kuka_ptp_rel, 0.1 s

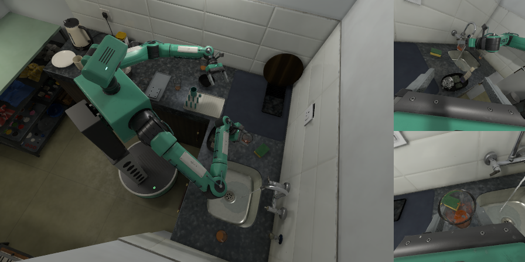R joints 19 70 -34 121 12 -97 -82, 517 -551 1087, 41 -71 -57, -87 -49 -1, 59. L joints 71 7 -73 59 -48 64 -58, 649 -172 1174, -32 -88 -35, -93 22 30, 110. Torso joints 802. Base. Camera -64 -663 2223, 31 29 -91, 73 -68 4

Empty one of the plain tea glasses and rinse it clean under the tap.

R: GRIP(49.6)
SET_base({forward -0.5, left -0.5, turn_left -2.64})
